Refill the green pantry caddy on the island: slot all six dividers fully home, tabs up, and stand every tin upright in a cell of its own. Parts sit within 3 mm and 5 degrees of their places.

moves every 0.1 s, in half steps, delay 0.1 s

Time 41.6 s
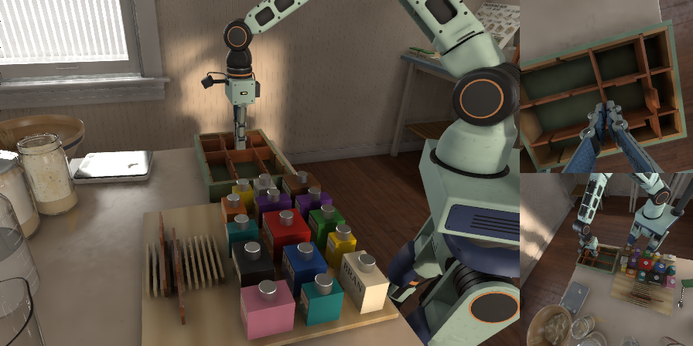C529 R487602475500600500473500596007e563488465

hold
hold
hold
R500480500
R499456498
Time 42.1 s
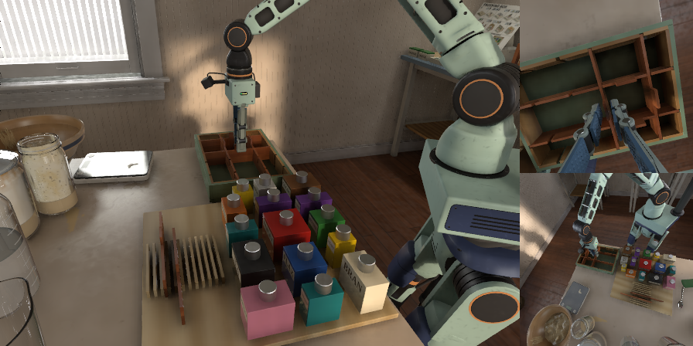C529 R487603475500600500473500596019e562488465

R498428489
R497420472500502500500
R489440436500514500500
R483472403499528498500
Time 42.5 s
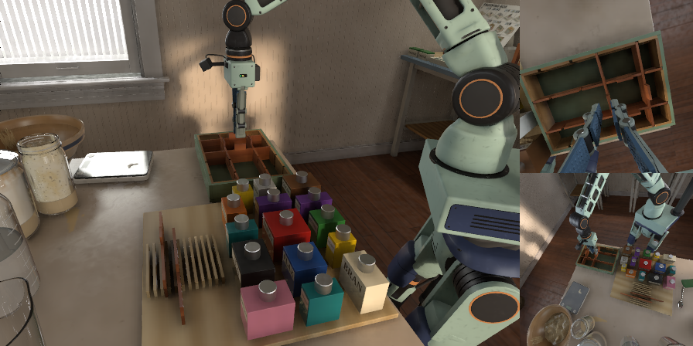C529 R487589473499600500473500596019e566483461

R479490386499540498500
R480496383500548500500e479490450
R479498386500552500500
R479500386498552501500
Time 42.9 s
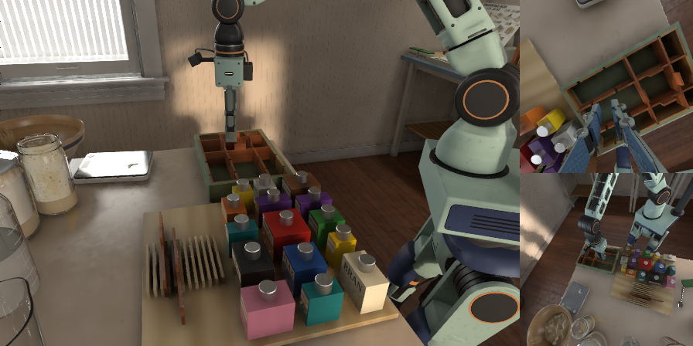C529 R483585450500600500501500600019e563479450

R479500386498552501500
R481500385498554501500
R479502386498554501500
R478502387498552501500
